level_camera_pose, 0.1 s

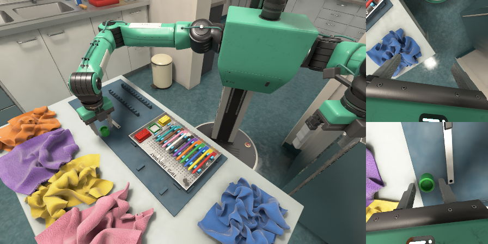R -288 557 473, 0 100 -1, 69 1 73, 50. L 362 347 269, 1 100 0, 100 -1 3, 110. Base. Camera 598, 4 73 68, 100 -5 0
R428639368500600499569501573050 L590587317501600500600499503110 B500500500

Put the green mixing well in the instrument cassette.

R428641368
